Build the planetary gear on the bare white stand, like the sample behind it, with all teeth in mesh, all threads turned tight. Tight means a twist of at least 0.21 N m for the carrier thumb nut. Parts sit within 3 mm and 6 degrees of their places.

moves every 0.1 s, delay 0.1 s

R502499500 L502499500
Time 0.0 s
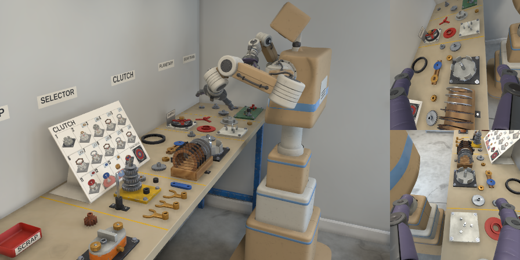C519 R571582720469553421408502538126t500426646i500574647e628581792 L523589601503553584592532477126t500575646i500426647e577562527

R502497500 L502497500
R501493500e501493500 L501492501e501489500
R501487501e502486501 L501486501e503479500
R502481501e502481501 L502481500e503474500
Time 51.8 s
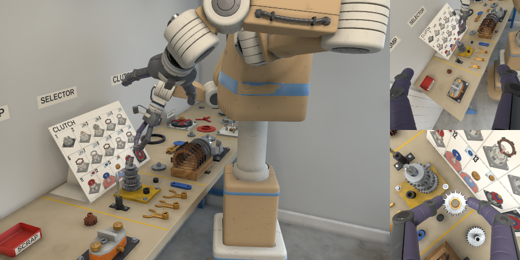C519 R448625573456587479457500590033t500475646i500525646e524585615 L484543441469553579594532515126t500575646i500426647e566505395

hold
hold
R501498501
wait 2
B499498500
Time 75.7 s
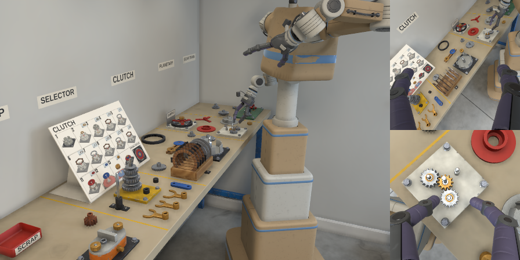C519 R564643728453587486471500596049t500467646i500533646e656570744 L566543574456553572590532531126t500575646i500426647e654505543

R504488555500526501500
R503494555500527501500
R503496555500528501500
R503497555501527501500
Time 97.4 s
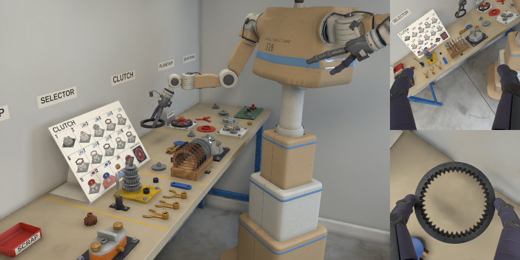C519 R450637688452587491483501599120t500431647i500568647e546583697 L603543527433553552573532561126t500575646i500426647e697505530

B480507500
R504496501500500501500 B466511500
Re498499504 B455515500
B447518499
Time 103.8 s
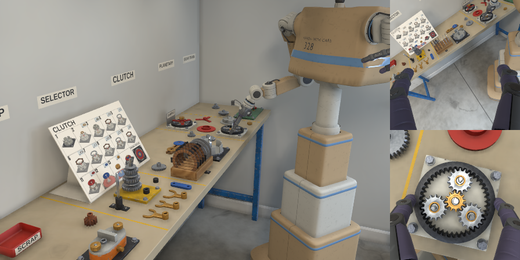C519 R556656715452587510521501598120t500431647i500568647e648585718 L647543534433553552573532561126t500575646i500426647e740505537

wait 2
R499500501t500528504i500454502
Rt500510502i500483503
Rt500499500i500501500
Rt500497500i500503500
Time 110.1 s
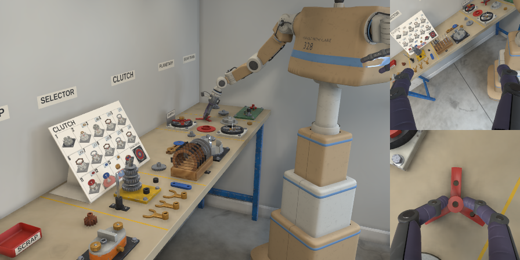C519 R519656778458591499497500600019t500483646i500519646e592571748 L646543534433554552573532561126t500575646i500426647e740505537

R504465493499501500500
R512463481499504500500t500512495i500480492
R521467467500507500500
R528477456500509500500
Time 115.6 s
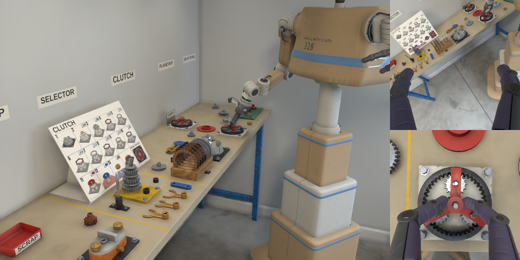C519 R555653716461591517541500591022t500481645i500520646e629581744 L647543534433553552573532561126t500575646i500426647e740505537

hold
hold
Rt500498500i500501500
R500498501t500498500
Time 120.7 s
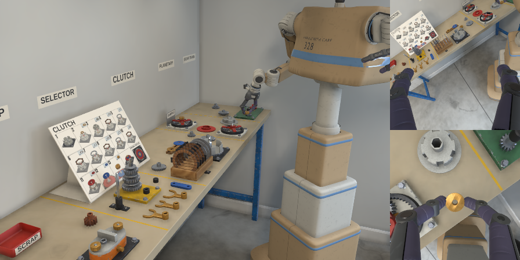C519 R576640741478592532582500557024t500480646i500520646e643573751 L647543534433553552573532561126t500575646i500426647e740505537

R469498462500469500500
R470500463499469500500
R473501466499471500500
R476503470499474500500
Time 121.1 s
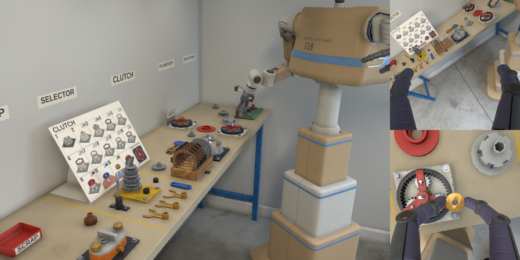C519 R563640725468593519549499587024t500480646i500520646e643581737 L647543534433553552573532561126t500575646i500426647e740505537

R480504477500479500500
R488507486499487501500
R494509494499494501500
hold
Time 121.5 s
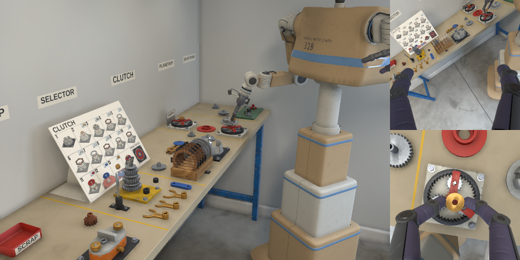C519 R556642716464593510525500597024t500480646i500520646e643586723 L647543534433553552573532561126t500575646i500426647e740505537

hold
R500499501500500500500
hold
hold
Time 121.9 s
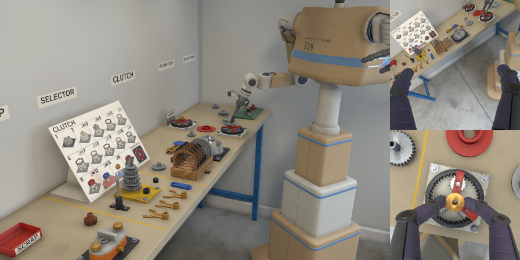C519 R555643715464593509524500597024t500480646i500520646e643586724 L647543534433553552573532561126t500575646i500426647e740505537

R500500502
R501501502
R501502502
R501504502
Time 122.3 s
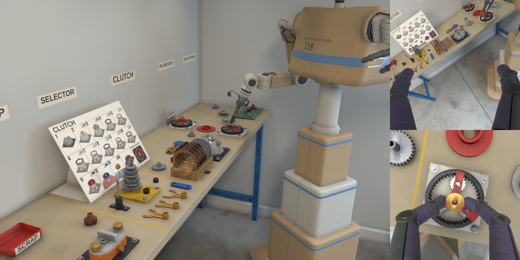C519 R556644715464593509524500597024t500480646i500520646e643586723 L647543534433553552573532561126t500575646i500426647e740505537

R500504501
R500504501
R499504501
R500504501
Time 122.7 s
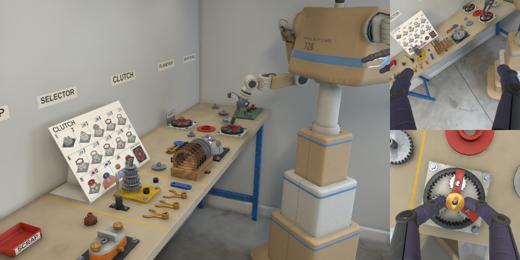C519 R556646716464593509524500597024t500480646i500520646e643586722 L647543534433553552573532561126t500575646i500426647e740505537

R500503501
R500502501
R500502501
hold
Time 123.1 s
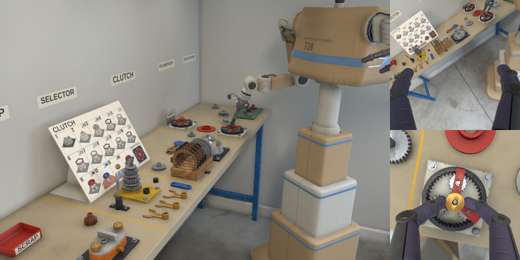C519 R556647715464593509524500597024t500480646i500520646e643586722 L647543534433553552573532561126t500575646i500426647e740505537

R500502502
hold
R500499501
hold
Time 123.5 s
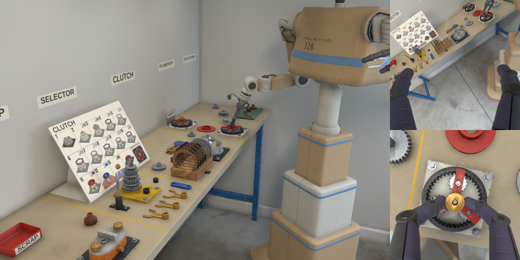C519 R556647715463593509524500597024t500480646i500520646e643586722 L647543534433553552573532561126t500575646i500426647e740505537

hold
hold
hold
hold
Rt500511496i500485495
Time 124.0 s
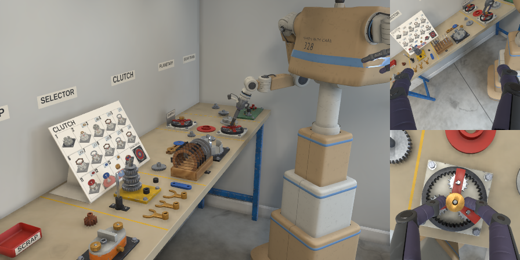C519 R556647715464593509524500597024t500480646i500520646e643586722 L647543534433553552573532561126t500575646i500426647e740505537

R500500502t500505498i500494498
Rt500499500i500501500
Rt500497500i500503500
Rt500496500i500504500
hold
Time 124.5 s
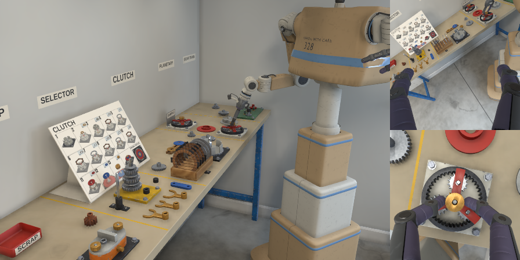C519 R556648716464593509524500597030t500476646i500523646e643586722 L647543534433553552573532561126t500575646i500426647e740505537

Ri500502500
Rt500499500i500501500
Rt500499500i500501500
R499499501500495499500
R499499502499490498500
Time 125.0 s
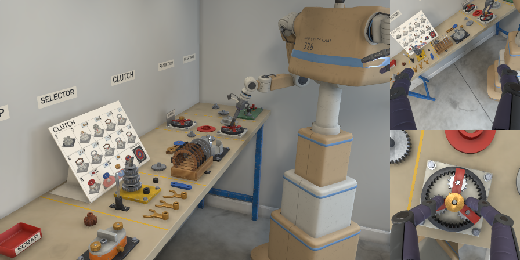C519 R555647716464593509522499598034t500474646i500525646e643587720 L647543534433553552573532561126t500575646i500426647e740505537

R498499503499483493500
R499499502499476488500i500501500
R500499501500471484500
R499500500502467482500
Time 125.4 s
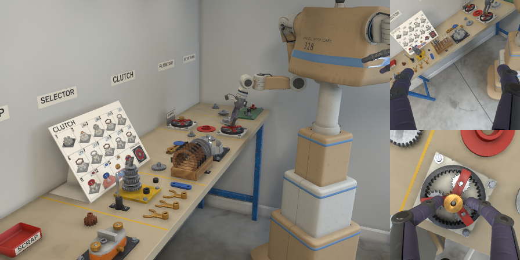C519 R555647716474597499495500600035t500474646i500525646e637589705 L647543534433553552573532561126t500575646i500426647e740505537

R497499501505463483500
R498498502506459486500
R499498502506453491500
R500498502504448496500e482499500
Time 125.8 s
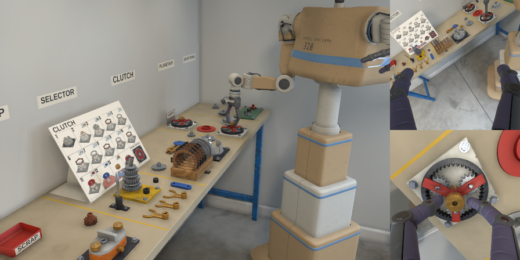C519 R555648716498600499434499575035t500474646i500526646e619590701 L647543534433553552573532561126t500575646i500426647e740505537

R500499501501447498500
R500499501500446499500
R500499501500446500500
R500500501500444500500
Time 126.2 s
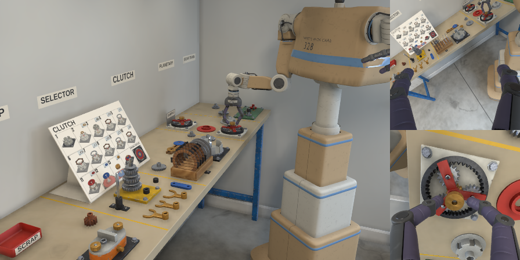C519 R555647716500600500400500505035t500474646i500526646e613590699 L647543534433553552573532561126t500575646i500426647e740505537

R500500501500446499500
R500499502500447499500e497499498
R500499501500446500500
R501499501499445500500e501500500
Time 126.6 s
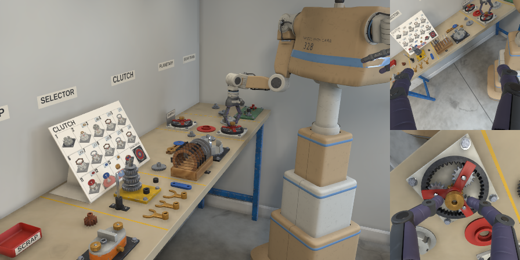C519 R555647716500600500427500432035t500474646i500526646e611589698 L647543534433553552573532561126t500575646i500426647e740505537

R501499501500445500500
R501499502500445500500e500500500
R500499502500446500500e501501500
R500500501500445500500e501501500
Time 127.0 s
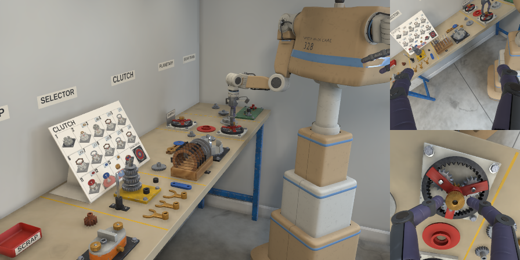C519 R555647716500600500499500400035t500474646i500526646e611589698 L647543534433553552573532561126t500575646i500426647e740505537

R501500501500445500500e501500501
R501499501500446500500e500500500
R500499502500445500500e500500500
R500499502500445500500e501500501
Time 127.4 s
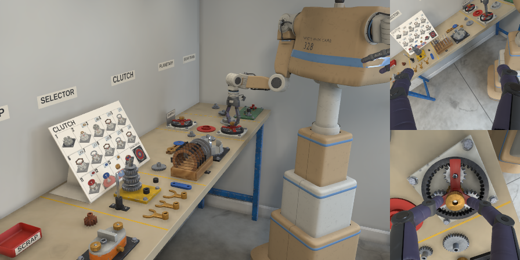C519 R555647716500600500571500430035t500474646i500526646e611589698 L647543534433553552573532561126t500575646i500426647e740505537

R501499501500445500500
R501499501500445500500e499500499
R500500501500447500500e500500500
R500500502500451500500t500503500i500498500
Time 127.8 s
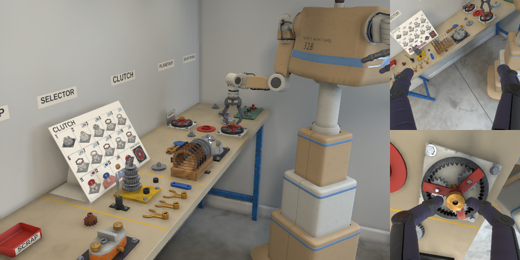C519 R555647716500600500600500501035t500474646i500526646e611589698 L647543534433553552573532561126t500575646i500426647e740505537

R500499502500460500500t500504500i500496500e498499499
R501499502500473500500
R501499501499486500500t500504500i500496500
R500499501499495500500t500504500i500496500
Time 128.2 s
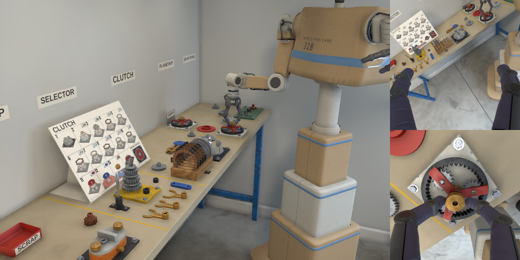C519 R555647716500600500590500543028t500478646i500523646e610589697 L647543534433553552573532561126t500575646i500426647e740505537

Rt500499500
Rt500503499i500495499
R501499501500501500500t500508497i500487496
R501499501500511500500t500513496i500481493
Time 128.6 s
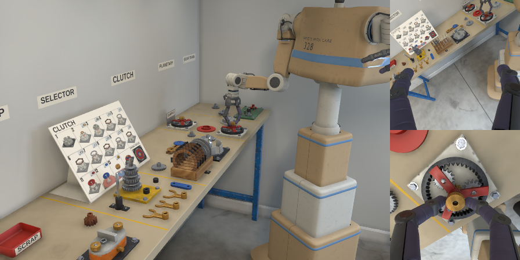C519 R555647716500600500590500543026t500479646i500521646e610589697 L647543534433553552573532561126t500575646i500426647e740505537

R500500501500524500500t500512496
R500499502500540500500t500513496i500481493
R501499502500552501500
R500499501500557501500
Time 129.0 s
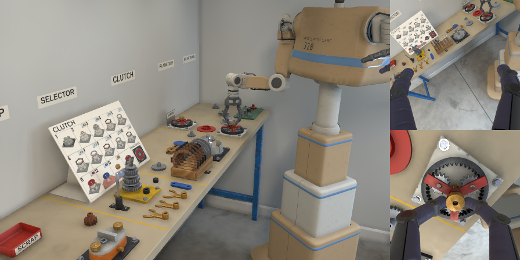C519 R555647716500600500600500492024t500480646i500521646e613590698 L647543534433553552573532561126t500575646i500426647e740505537

R500499501500559500500
R500500501500559500500
R500499501500558500500
R500499501500558500500
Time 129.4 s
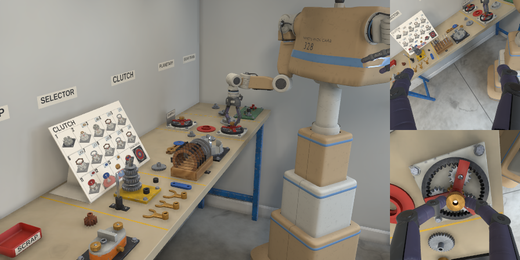C519 R555647716500600500558500419024t500480646i500521646e617590701 L647543534433553552573532561126t500575646i500426647e740505537

R500500501500559500500
R500499501500559501500
R500499501500558501500
R500500501500558500500
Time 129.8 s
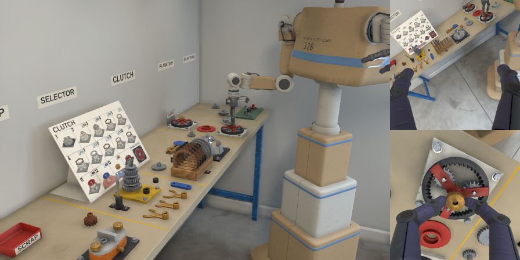C519 R555647716500600500476500403024t500480646i500520646e621591704 L647543534433553552573532561126t500575646i500426647e740505537

R500500501499559500500
R500499501499559500500
R500499502500559500500
R500500502500558500500
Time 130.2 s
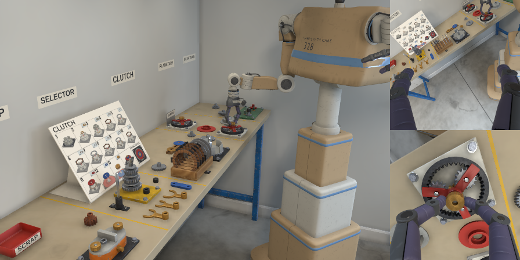C519 R555647716500600500410500456024t500480646i500520646e622591707 L647543534433553552573532561126t500575646i500426647e740505537

R499500501500558500500
R500499501500558500500
R500499502500557500500
R500500502500558500500
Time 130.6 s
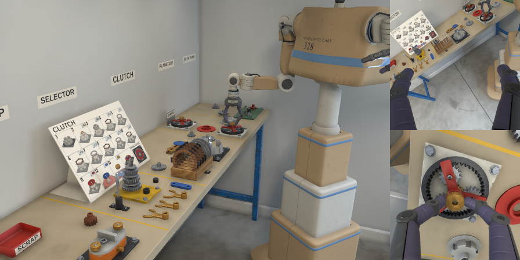C519 R555648716500600500408500539024t500480646i500520646e622591710 L647543534433553552573532561126t500575646i500426647e740505537

R500500502500559500500
R500499502500559500500
R500499502500557500500
R500500502500559500500
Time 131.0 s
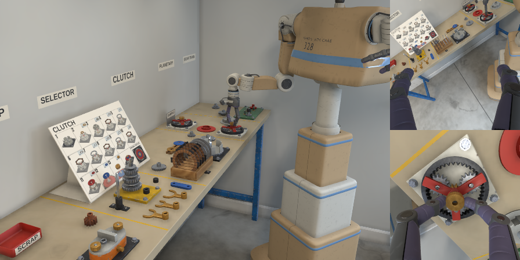C519 R555648716500600500469500595024t500480646i500520646e621591713 L647543534433553552573532561126t500575646i500426647e740505537

R500500501500559500500
R500499501501559500500
R500500502501558500500
R500500502500558500500
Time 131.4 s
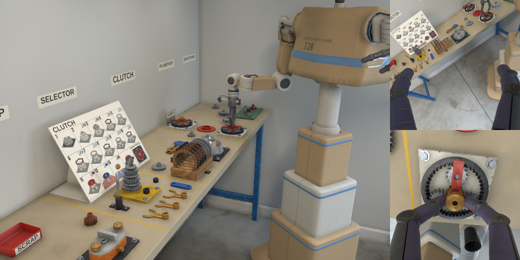C519 R555648716500600500553500585024t500480646i500520646e618590717 L647543534433553552573532561126t500575646i500426647e740505537

R500499501500558500500
R500500501500557500500
R500500502500558500500t500511496i500485495
R500499501500547500500t500505498i500493498e496499502
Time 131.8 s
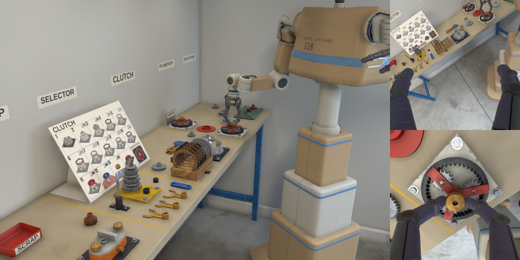C519 R555648716500600500599500515024t500480646i500520646e614589720 L647543534433553552573532561126t500575646i500426647e740505537

R500499501500532500500t500499500i500501500
R500500501500518500500t500497500i500502500
Rt500495500i500504500
hold
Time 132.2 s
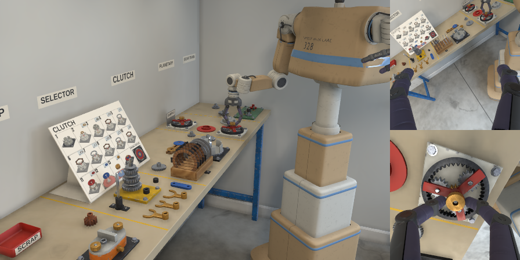C519 R555648716500600501599500484029t500477646i500523647e614589720 L647543534433553552573532561126t500575646i500426647e740505537

hold
Rt500498500
hold
R501499501
R502499501
hold
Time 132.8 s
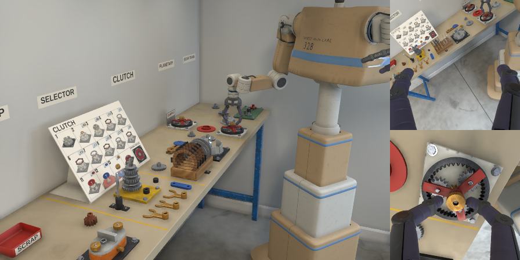C519 R555648716500600501599500485035t500474646i500525647e614589721 L647543534433553552573532561126t500575646i500426647e740505537

R501499502i500501500
hold
hold
R500499501499487500500
R500499501499471500500
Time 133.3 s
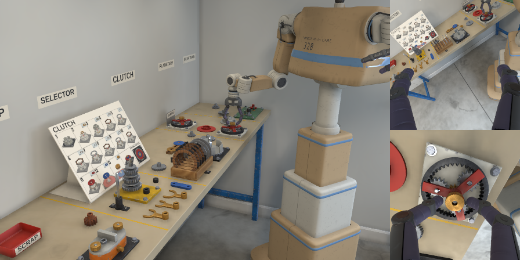C519 R555648716500600500599500487036t500473646i500526647e614589720 L647543534433553552573532561126t500575646i500426647e740505537

R501500501500457500500
R501500502500448500500
R501499502500443500500
R500499501500443500500
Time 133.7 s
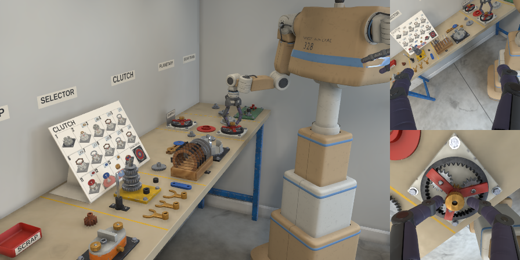C519 R555648716500600500586500552036t500473646i500526647e617590718 L647543534433553552573532561126t500575646i500426647e740505537

R500500501500442500500
R500499501500442501500
R501499501499441501500
R501499502499442500500
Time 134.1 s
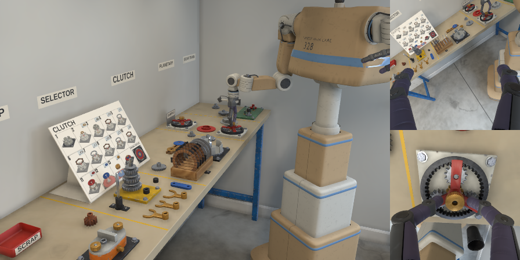C519 R555648716500600500517500599036t500473646i500526647e621590714 L647543534433553552573532561126t500575646i500426647e740505537

R501500502500442500500
R500499501500442500500
R500499501500442500500
R500499501499441500500
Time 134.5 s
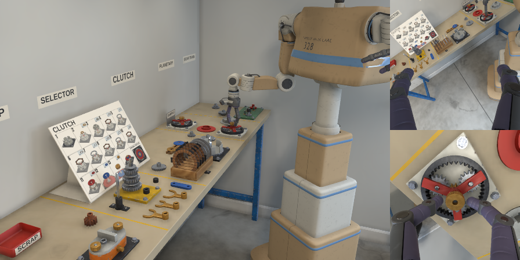C519 R555648716500600500436500577036t500473646i500526647e622591711 L647543534433553552573532561126t500575646i500426647e740505537

R500500501499442500500
R500500501500441500500
R500499501500442500500
R500499502500442500500
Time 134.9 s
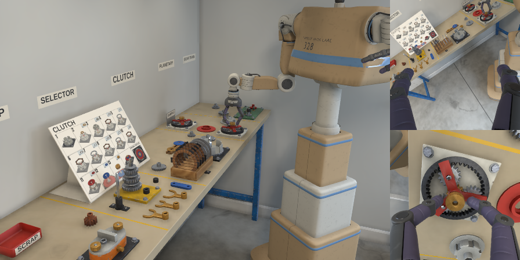C519 R555648716500600500400500502036t500473646i500526647e622591708 L647543534433553552573532561126t500575646i500426647e740505537

R501500502499441500500
R501500501499441500500
R500499501500442500500
R500499501500442500500
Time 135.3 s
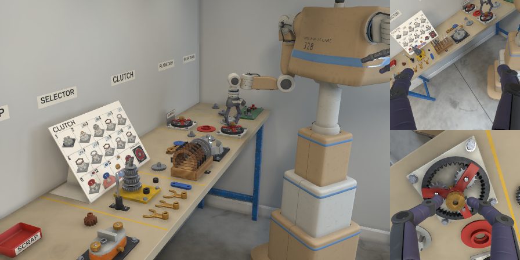C519 R556648716500600500433500425036t500473646i500526647e621591704 L647543534433553552573532561126t500575646i500426647e740505537

R500499502500441500500
R501499502500441500500
R501499501500442500500
R500499501500442500500
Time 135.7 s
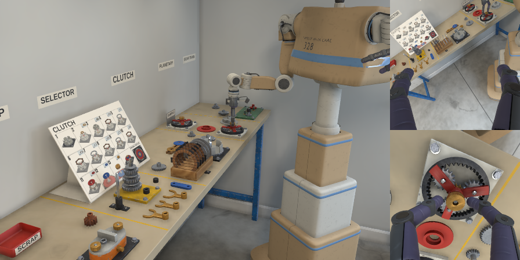C519 R555648716500600500514500401036t500473646i500526647e618590702 L647543534433553552573532561126t500575646i500426647e740505537

R500500501500442500500
R500500501500441500500
R500499502500442500500
R501499502500443500500e485498492
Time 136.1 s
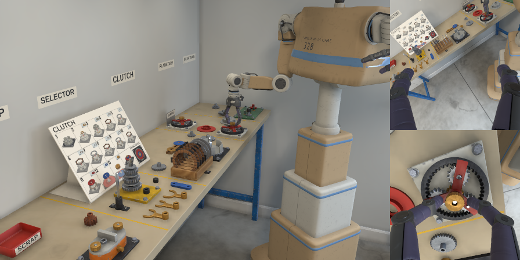C519 R555648716500600500584500446036t500473646i500526647e615590699 L647543534433553552573532561126t500575646i500426647e740505537

R501499501500441500500e488498494
R500499501500443500500t500505500i500495500
R500499502500456499500e497500499
R500499502500470500500i500495500
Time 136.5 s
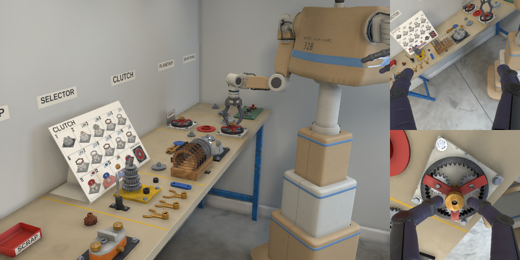C519 R555648716500600500597500525032t500476646i500525647e611589698 L647543534433553552573532561126t500575646i500426647e740505537

R501500502500484500500t500505500i500495500
Rt500499500i500495500
R501499501t500502499i500497499
Rt500507497i500490496
